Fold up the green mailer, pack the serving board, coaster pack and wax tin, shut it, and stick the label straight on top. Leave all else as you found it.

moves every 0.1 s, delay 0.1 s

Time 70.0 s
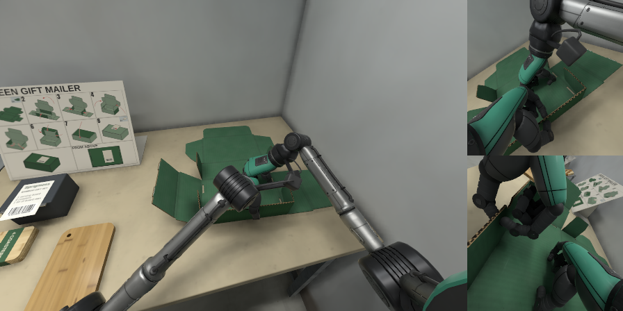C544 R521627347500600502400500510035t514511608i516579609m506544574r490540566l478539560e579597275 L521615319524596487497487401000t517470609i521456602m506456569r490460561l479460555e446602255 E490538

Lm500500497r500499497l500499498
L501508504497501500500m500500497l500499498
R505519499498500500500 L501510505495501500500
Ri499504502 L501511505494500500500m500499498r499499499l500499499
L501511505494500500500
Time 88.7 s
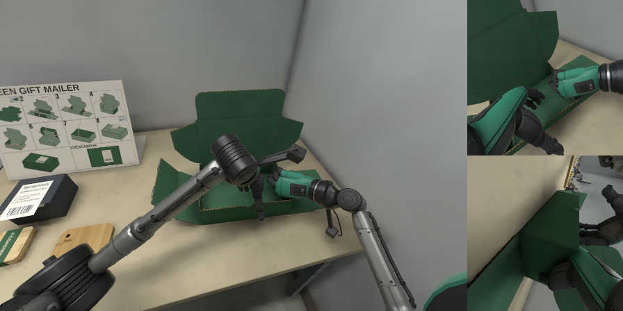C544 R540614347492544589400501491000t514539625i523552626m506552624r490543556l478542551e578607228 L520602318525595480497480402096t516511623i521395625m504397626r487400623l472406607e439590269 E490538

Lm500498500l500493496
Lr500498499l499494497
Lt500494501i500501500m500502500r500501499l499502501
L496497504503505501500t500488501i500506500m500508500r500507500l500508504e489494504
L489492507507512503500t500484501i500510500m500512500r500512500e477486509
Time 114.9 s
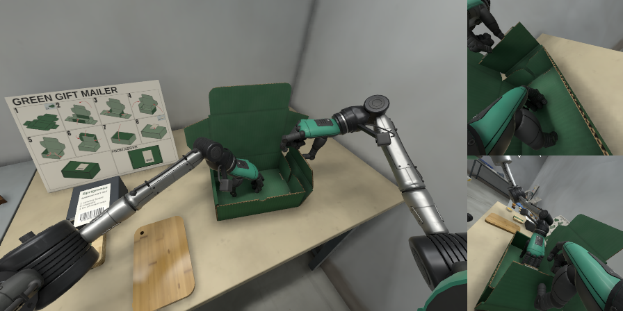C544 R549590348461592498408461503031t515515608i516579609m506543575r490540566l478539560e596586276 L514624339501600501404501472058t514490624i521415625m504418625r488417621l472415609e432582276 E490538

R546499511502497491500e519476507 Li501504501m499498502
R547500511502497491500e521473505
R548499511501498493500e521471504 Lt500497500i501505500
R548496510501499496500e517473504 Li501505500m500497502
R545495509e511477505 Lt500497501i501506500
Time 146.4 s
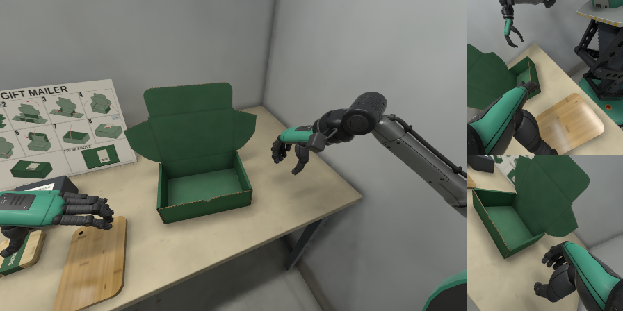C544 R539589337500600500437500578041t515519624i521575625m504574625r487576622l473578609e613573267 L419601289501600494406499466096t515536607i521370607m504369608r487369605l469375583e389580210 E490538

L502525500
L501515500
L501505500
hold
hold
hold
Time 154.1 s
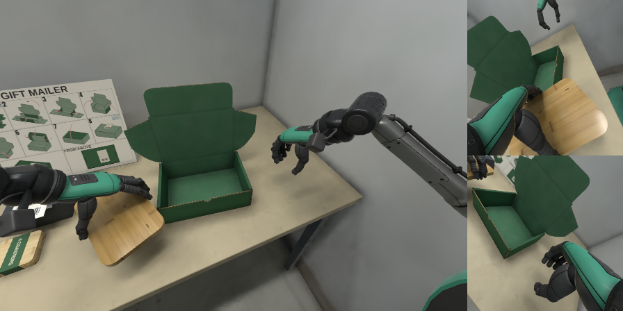C544 R539589337500600500437500578041t515519624i521575625m504574625r487576622l473578609e614573267 L442598307504600494436498423096t515524617i521384619m504384620r487384617l472394601e392585223 E490538

L530498522501481500500
L529498522501480500500t497479506i500514505r501510504
L529497521501480500500
L529497521501481500500
L530498522501481500500r500511504
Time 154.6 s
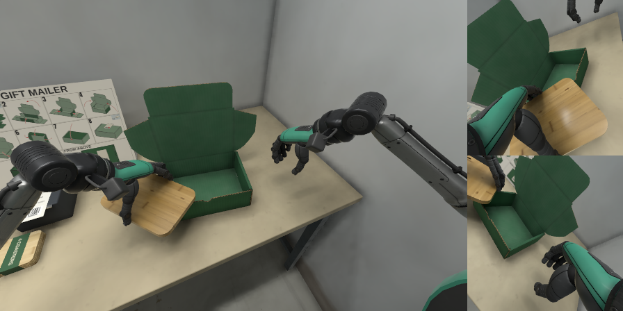C544 R539589337500600500437500578041t515519624i521575625m504574625r487576622l473578609e614573267 L455598316505600496462498408096t515524617i521384619m504384620r488384617l472394601e399589234 E490538

L530498522501481500500
L530497521501481500500
L529497521501481500500
L529498521501481500500
L529498521501481500500
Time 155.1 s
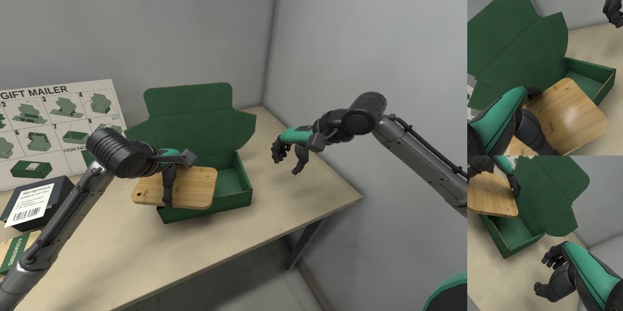C544 R539589337500600500437500578041t515519624i521575625m504574625r487576622l473578609e613573267 L470597327506600498494498400096t515524617i521384619m504384620r487384617l472394601e413593250 E490538

L529498521501481500500
L529498521501481500500
L523498516501485500500i500513504r500512504e524493522
L513498508
hold
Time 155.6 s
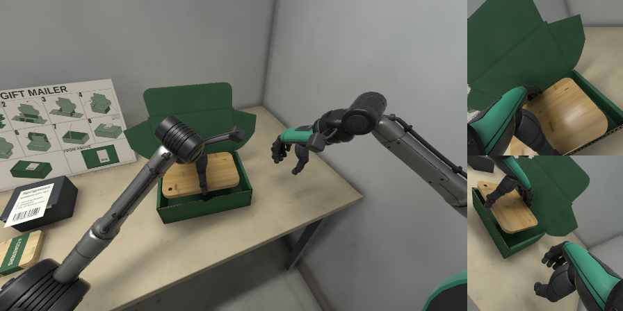C544 R539589337500600500437500578041t515519624i521575625m504574625r487576622l473578609e613573267 L483597337506600501525499403096t515524617i521384618m504384620r487384617l472394601e429591264 E490538

L499499500
hold
L499500500
L499504504
L499508509
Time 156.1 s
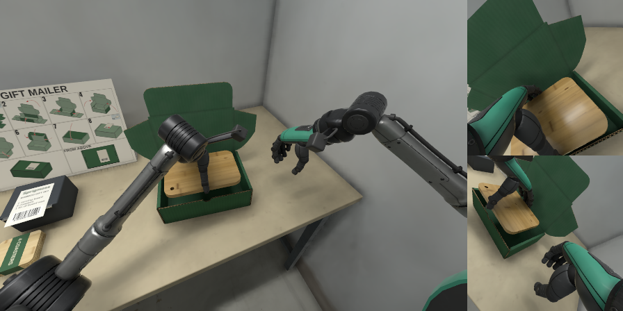C544 R539589337500600500437500578041t515519624i521575625m504574625r487576622l473578609e613573267 L483597338506600501524499403096t515524617i521384618m504384620r487384617l472394601e429591264 E490538

L498510512
L498512511
L498521507
L499531502
L500537500
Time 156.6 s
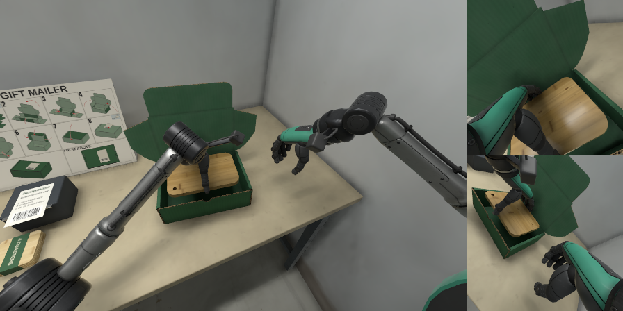C544 R539589337500600500437500578041t515519624i521575625m504574625r487576622l473578609e613573267 L482605342506600500524499403096t515524617i521384618m504384620r487384617l472394601e430592264 E490538

L500537500
L500534500
L500528499i500512505r501513504
L500522499
L500516500
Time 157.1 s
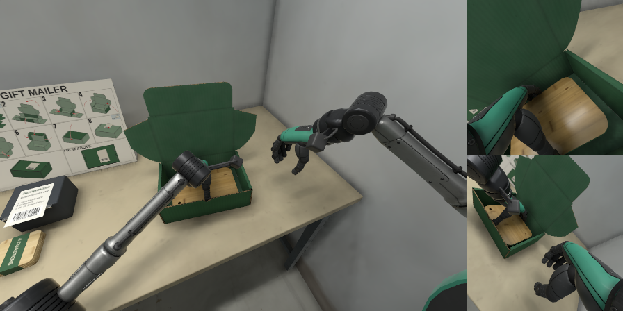C544 R539589337500600500437500578041t515519624i521575625m504574625r487576622l473578609e613573267 L482623342506600501524499403096t515524617i521384618m504384620r487385617l472394601e429597256 E490538

L500509500
hold
hold
hold
L500499500500500500500
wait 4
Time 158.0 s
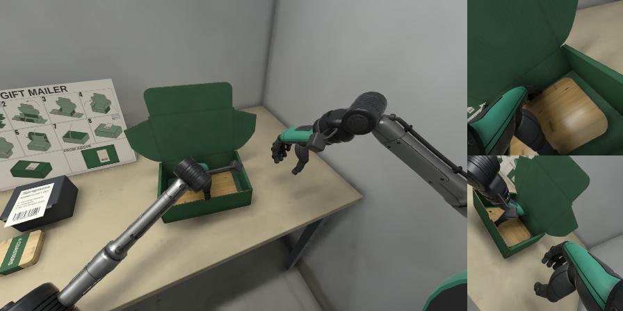C544 R539589337500600500437500578041t515519624i521575625m504574625r487576622l473578609e613573267 L482625342506600501524500403096t515525617i521384618m504384620r487384617l472394601e429597256 E490538

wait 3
L500500500t498483506i500508503m501507501r500509503
L500501500t499496502i500502501m500502501r500503501
L500502499499500500500t500501500i500499500m500499500r500499500l500499500
Lt499501499i500498499m500498499r500498499l500498499
Lt505502498i500499498m500498498r500498498l500498498
Lt500502498i500498498m500498497r500498498l500497497
Lt499503497i500497497m500496497r500497498l500496497
Lt496502498m500495497l500497498
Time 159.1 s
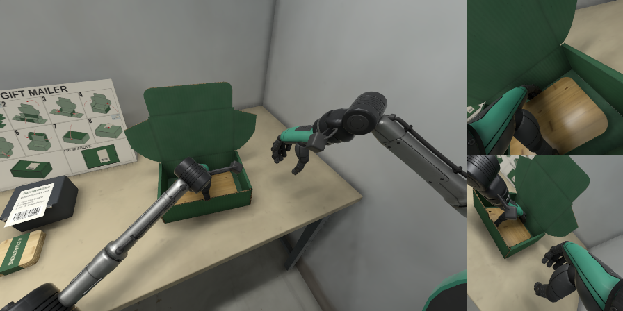C544 R539589337500600500437500578041t515519624i521575625m504574625r487576622l473578609e613573267 L482625342506600501524499403096t517527615i521380616m504382618r487381615l472390598e429597256 E490538

Lt497503497i500499499
Lt497504497m500495497
Lt499503498i500501500m500498499r500502500l500496497
L500499500t500498501i500503502m500501501r500506503l500499499
L500496500t501497502i500503502
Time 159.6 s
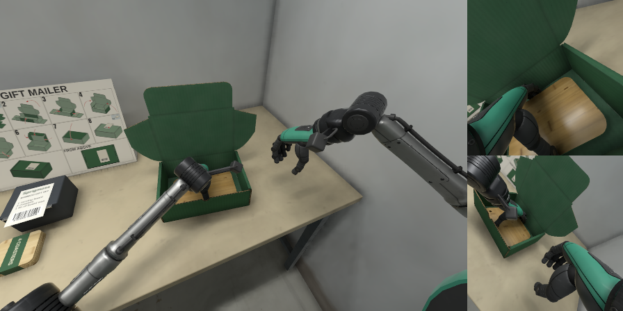C544 R539589337500600500437500578041t515519624i521575625m504574625r487576622l473578609e613573267 L482625342506600500525499403096t515525615i521380615m504381617r487381615l472387595e429597256 E490538

L500488500r500501501
L500477500i500502501m500502501r500501500l500501501
L500465500t499498501i500501500m500500499r501500499l499499500
L500456500t499504498i500498499m500497498r500496497l499495496
L498450500r500496497
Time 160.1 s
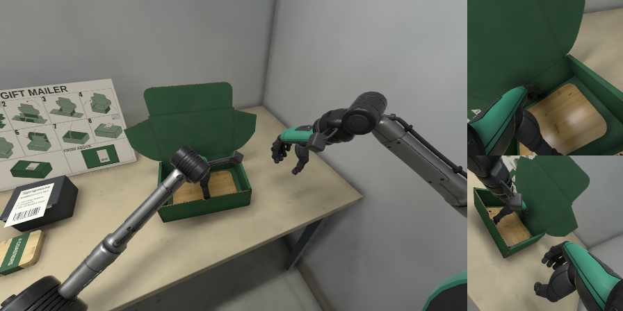C544 R539589337500600500437500578041t515519624i521575625m504574625r487576622l473578609e613573267 L482613342506600501524499403096t515523617i521382616m504382617r487382615l471386595e430595260 E490538

L494452497500502500500
L477465491500508501500
L461479484499514503500e463494488
L451486480499517503500e454494479
L450486480500518503500
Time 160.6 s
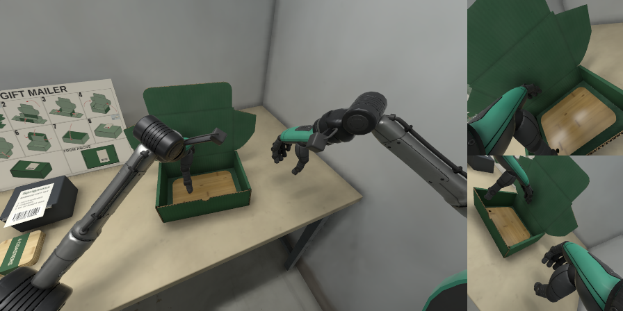C544 R539589337500600500437500578041t515519624i521575625m504574625r487576622l473578609e613573267 L469597337504600500509500400096t515526615i521380616m504380616r487379613l471383593e419591259 E490538

L450486481500518503500
L452488481500518503500
L452490482499518502500
L453493482499519501500
L453495483499519500500
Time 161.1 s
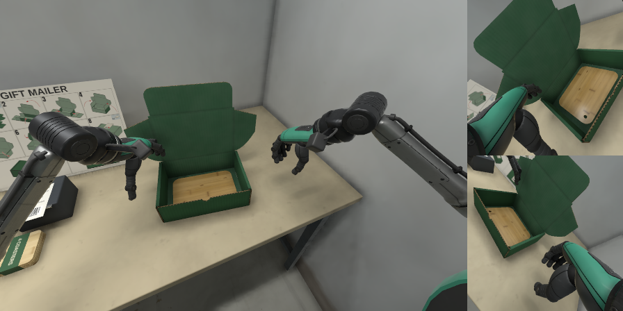C544 R539589337500600500437500578041t515519624i521575625m504574625r487576622l473578609e613573267 L445591328500600500477500403096t515527615i521380616m504380616r487379613l471383593e399586243 E490538

L453496483499519500500
L453496484499519500500
L458496485500518500500
L474497491500511500500
L490499497
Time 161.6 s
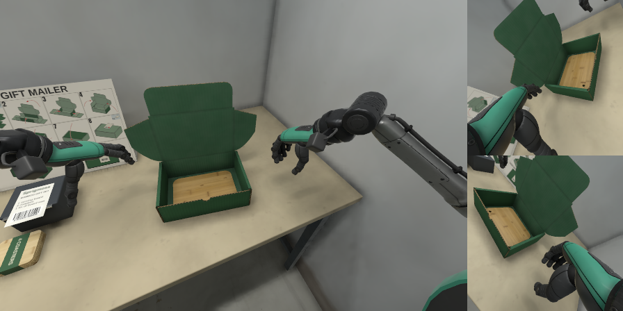C544 R539589337500600500437500578041t515519624i521575625m504574625r487576622l473578609e614573267 L425589321500600500450500413096t515527615i521380616m504380616r487379613l471383593e390580231 E490538

L499500500
L500500500499500500500
L500500500
hold
Lt500499500
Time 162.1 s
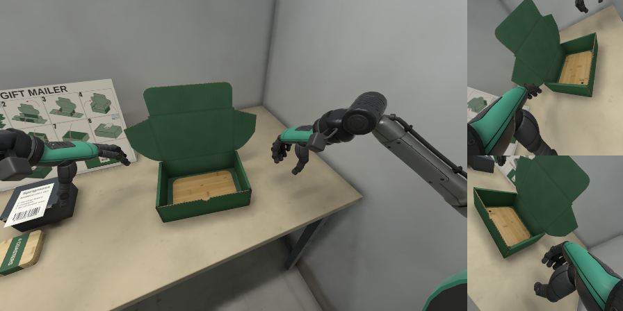C544 R539589337500600500437500578041t515519624i521575625m504574625r487576622l473578609e614573267 L424589320500600499449499414096t515526615i521380616m504380616r487379613l471383593e389579230 E490538

Lt500497502i500504503m500502502r500501501
Lt501492505i500509506m500507505r500505504l500502502
Lt498488507i500508506m500512507r500506505l500506505
Lt500489506i500512506m500510506r500510507l500509507
Lt503493503i500507503m500507504r500508505l500508506
Lt501497501r500507503l501506504
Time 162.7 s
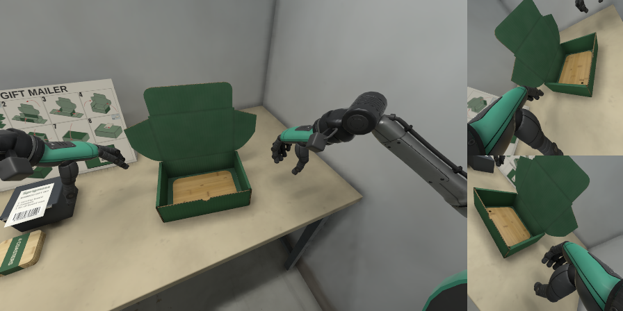C544 R539589337500600500437500578041t515519624i521575625m504574625r487576622l473578609e613573267 L424589320500600499449499414096t514514622i521393623m504391624r487388619l471391599e389579230 E490538

Lm500502501
hold
Ll500501501
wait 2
L485506487502506502500e498502481
L469512474504512503500e497501463
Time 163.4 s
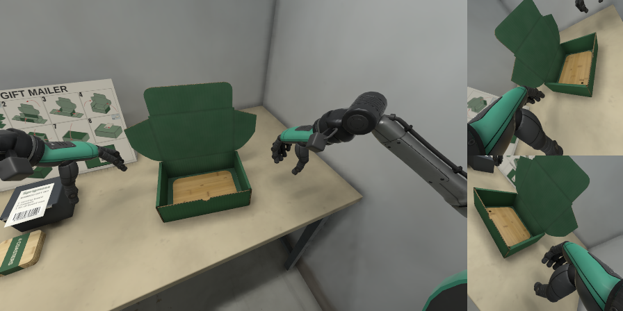C544 R539589337500600500437500578041t515519624i521575625m504574625r487576622l473578609e613573267 L424589320500600500448500414096t515512623i521394624m504394625r487393621l472396602e389580228 E490538

L459516466504515504500e498501454
L459516466504515505500e503502458
L460517467504515505500e507505463
L460516467504515505500
L459516467504515505500
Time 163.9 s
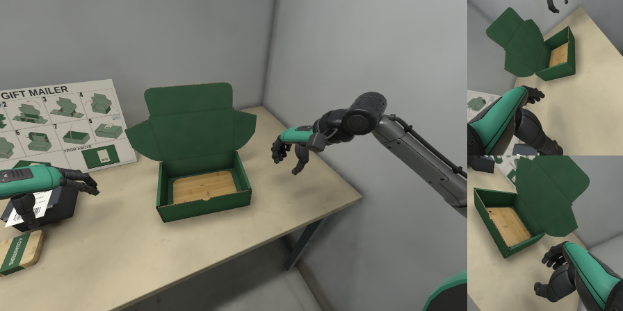C544 R539589337500600500437500578041t515519624i521575625m504574625r487576622l473578609e614573267 L404597305494599509429502430096t515512623i521394624m504394625r487393621l472396602e391582208 E490538

L459516466504515505500
L459517466503515504500
L459516467503515504500
L459516467504515505500
L462515469504514505500
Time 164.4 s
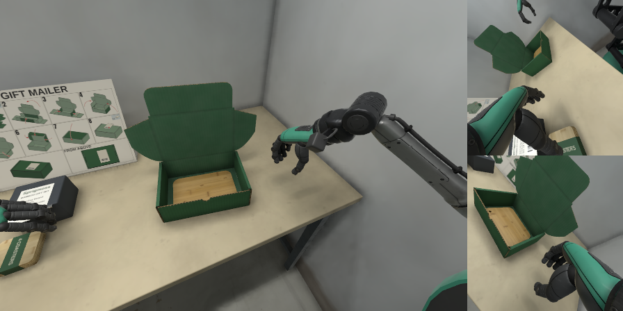C544 R539589337500600500437500578041t515519624i521575625m504574625r487576622l473578609e614573267 L384605289491598519413502450096t515512623i521394624m504394625r487393621l472396602e395583197 E490538

L475510479502509503500
L490504491500504501500
hold
L500500501
hold
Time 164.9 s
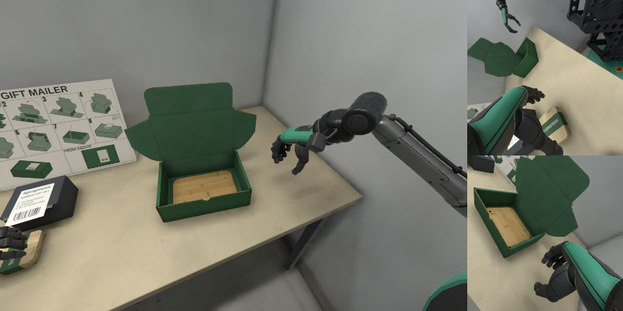C544 R539589337500600500437500578041t515519624i521575625m504574625r487576622l473578609e613573267 L375608282489597523408500460096t515512623i521394624m504394625r487393621l472396602e396583196 E490538

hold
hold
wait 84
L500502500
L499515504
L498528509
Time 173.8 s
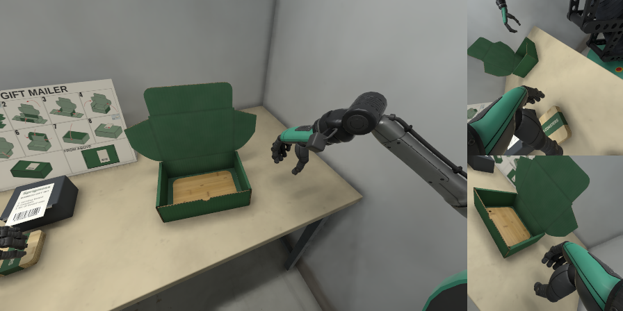C544 R539589337500600500437500578041t515519624i521575625m504574625r487576622l473578609e613573267 L375609282489597523409500460096t515512623i521394624m504394625r487393621l472396602e395583196 E490538

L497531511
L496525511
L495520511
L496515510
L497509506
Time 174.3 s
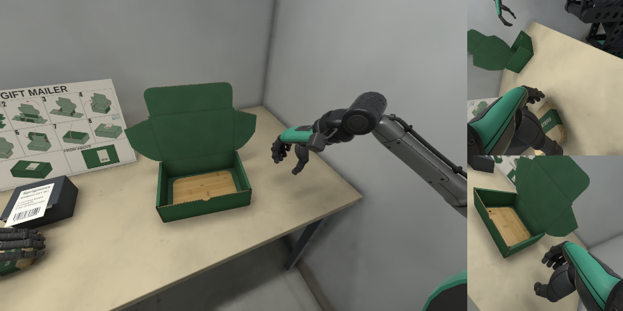C544 R539589337500600500437500578041t515519624i521575625m504574625r487576622l473578609e614573267 L374621287490597523409500460096t515513623i521394624m504394625r487393621l472396602e396585199 E490538

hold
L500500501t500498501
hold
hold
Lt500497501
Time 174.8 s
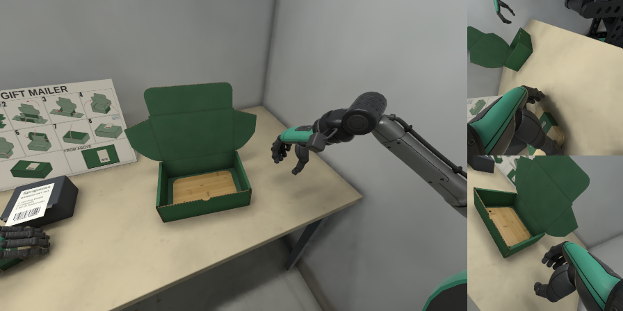C544 R539589337500600500437500578041t515519624i521575625m504574625r487576622l473578609e613573267 L373624289489597523409500459096t515514622i521394624m504394625r487393621l472396602e395585201 E490538

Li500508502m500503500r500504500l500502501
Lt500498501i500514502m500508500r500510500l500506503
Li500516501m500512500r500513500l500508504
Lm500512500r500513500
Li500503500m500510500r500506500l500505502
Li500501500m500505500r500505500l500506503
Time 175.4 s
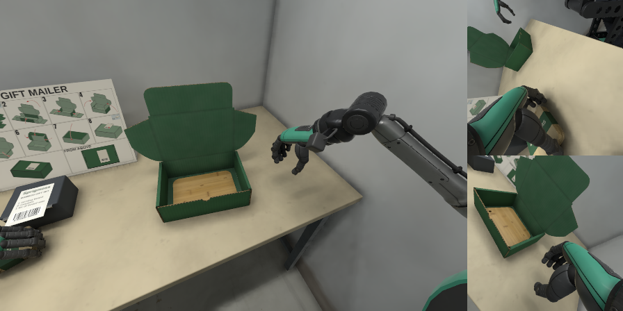C544 R539589337500600500437500578041t515519624i521575625m504574625r487576622l473578609e613573267 L373624289489597523409500459088t516513623i521411625m504407625r487408621l472404607e395585201 E490538

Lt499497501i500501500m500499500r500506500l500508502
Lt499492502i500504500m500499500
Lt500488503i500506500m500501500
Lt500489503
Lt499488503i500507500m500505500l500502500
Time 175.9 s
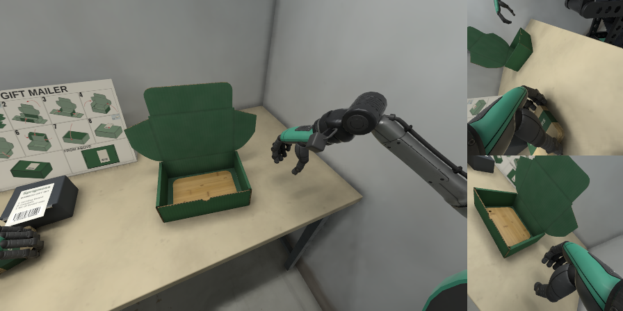C544 R539589337500600500437500578041t515519624i521575625m504574625r487576622l473578609e613573267 L373624289489597523409500459080t516507624i521416625m504409625r487413621l472413609e395585201 E490538

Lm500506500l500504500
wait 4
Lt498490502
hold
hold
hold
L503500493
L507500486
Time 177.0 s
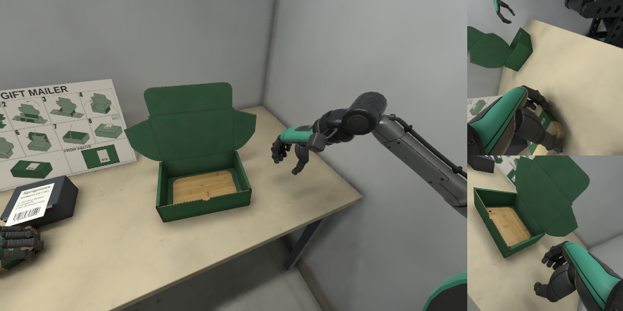C544 R539589337500600500437500578041t515519624i521575625m504574625r487576622l473578609e613573267 L373624289489597523409499459076t516506625i521421626m504409626r487412621l472417609e395585201 E490538

L513500483
L517500485
L520500487
L519500488
L513500492
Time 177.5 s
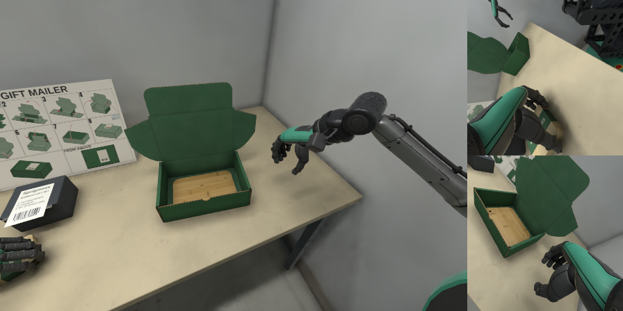C544 R539589337500600500437500578041t515519624i521575625m504574625r487576622l473578609e613573267 L380624281489597523409499459076t516506625i521421626m504409626r487412621l472417609e402587192 E490538

hold
hold
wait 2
Lt499493502m500505500
Lt500498501m500502500r500501500
Lt500501500i500499500m500499500r500499500
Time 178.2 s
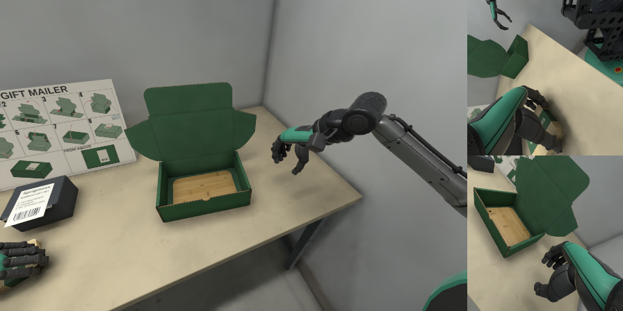C544 R539589337500600500437500578041t515519624i521575625m504574625r487576622l473578609e613573267 L382623280489597523409500459076t516506625i521421626m504409626r487412621l472417609e402587191 E490538

Li500498500m500499500r500498500l500498500
Lt500501500i500497500m500498500r500498500l500497500
Lt500502500i500497500m500497500r500497500l500497500
Lt500502499i500493500m500493500r500493500l500494500
Lt499503499i500483500m500487500r500485500l501489497
Li500479499r501489500l501487495
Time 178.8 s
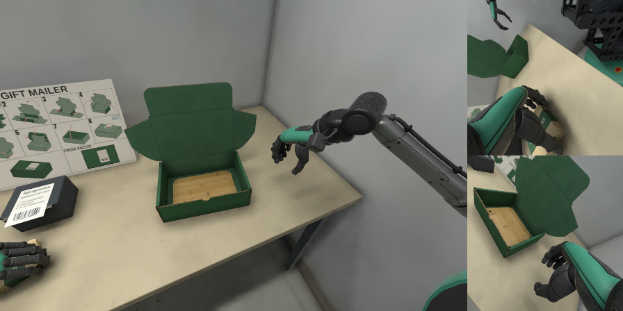C544 R539589337500600500437500578041t515519624i521575625m504574625r487576622l473578609e613573267 L382624280489597523409500459086t516509624i521415626m504402626r487405621l472410609e402587191 E490538

Li500484498r501493500l500488494
Lt500501500r500496500
Lr500497500
Li500499500
Li500499500
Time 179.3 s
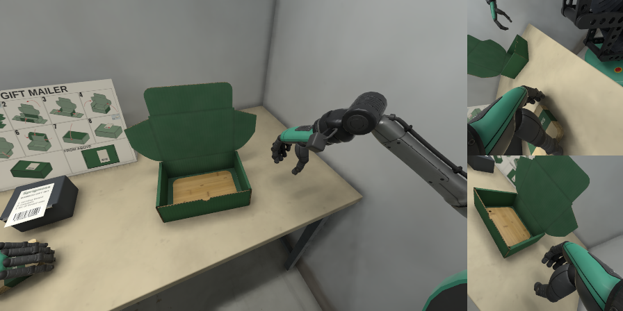C544 R539589337500600500437500578041t515519624i521575625m504574625r487576622l473578609e613573267 L382624280489597523409500459096t515512623i521394624m504394626r487393621l472396603e402587191 E490538

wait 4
L500500500500499500500
L498500502500494500500
L496500504500489500500
L494500505500486500500
L494500504500485500500
L494500504501485500500
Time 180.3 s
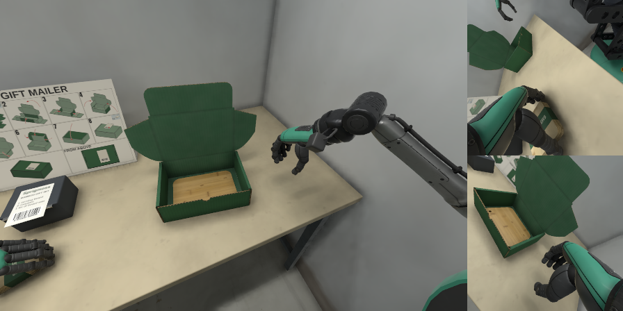C544 R539589337500600500437500578041t515519624i521575625m504574625r487576622l473578609e613573267 L381624281486597521416500446096t515512623i521394624m504394626r487393621l472396603e405589190 E490538

L494500504501486500500
L496499503500491500500
hold
hold
hold
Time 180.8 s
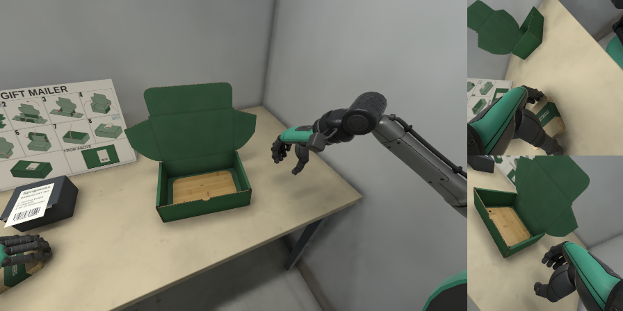C544 R539589337500600500437500578041t515519624i521575625m504574625r487576622l473578609e614573267 L378624283483597519425500434096t515512623i521394624m504394626r487393621l472396603e406590190 E490538

Lt500495501i500510501m500506499r500506500l500504502
Lt500489501i500516501m500511499r500512500l500509504
Lt500487501i500514501m500511500r500512500l500510505
Lt499488500i500496500m500512500r500512500
L500500500t500494502i500503501m500499501r500505500
Lt499489502i500509501m500499500r500502500
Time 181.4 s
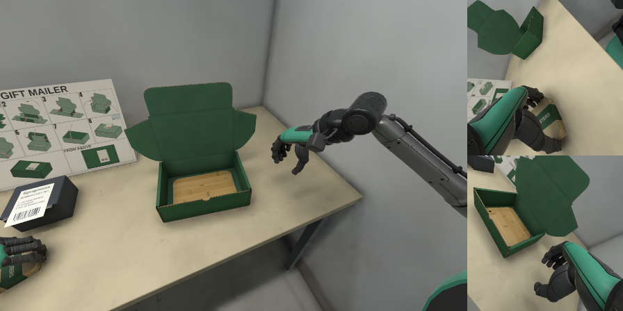C544 R539589337500600500437500578041t515519624i521575625m504574625r487576622l473578609e614573267 L379624283483597519425500434083t516503624i521403625m504405625r487406621l472408608e406590190 E490538

Lt499482502i500512501m501502500r500503500
Li500509501
Lt500482501i500510500m500503500
Lr501504501
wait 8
L501489500
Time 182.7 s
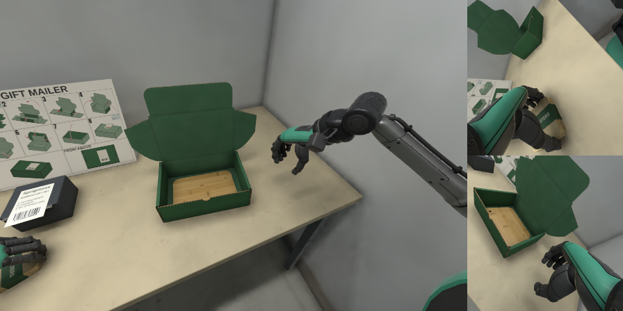C544 R539589337500600500437500578041t515519624i521575625m504574625r487576622l473578609e613573267 L378624283483597519425500434081t516502625i521406625m504405625r488405622l472408608e406590190 E490538

L501476500
L500464500
L500458500i499511501r500503500
L500455500
L500457500
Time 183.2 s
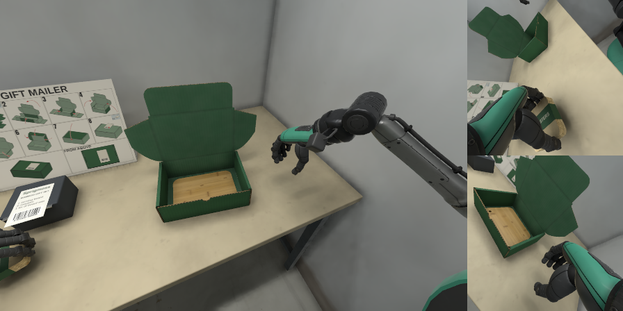C544 R539589337500600500437500578041t515519624i521575625m504574625r487576622l473578609e614573267 L379612283483597519425500434081t516502625i521406625m504405625r488405622l472408608e403588190 E490538

L500472500
L500488500500499500500
hold
L500500500
hold
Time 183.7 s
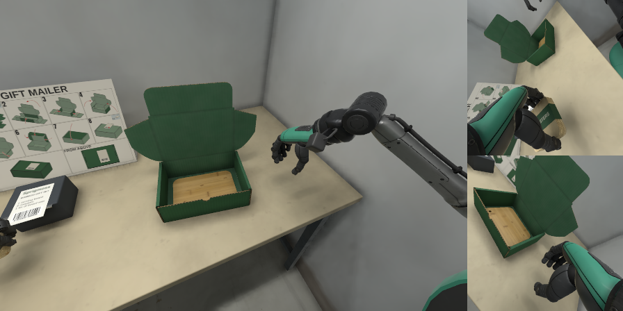C544 R539589337500600500437500578041t515519624i521575625m504574625r487576622l473578609e614573267 L379600283483597519426500433081t516502625i521405625m504404625r487405622l472408608e400585192 E490538

hold
L519499511500494500500
L537498521500488500500
L549498527501485501500
L550498527501485501500
L550498528501485500500
